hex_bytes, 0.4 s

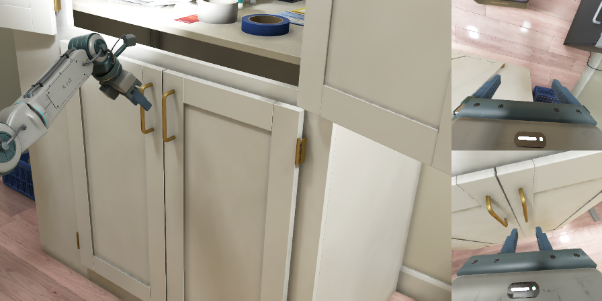R -197 546 1386, 48 76 44, 68 -1 -73, 38. L -743 669 1731, 0 100 0, -88 0 48, 110. Camera 1406, 1 44 90, 100 -3 0

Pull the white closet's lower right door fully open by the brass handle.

8037F18058088177FEA79800800800800800800000
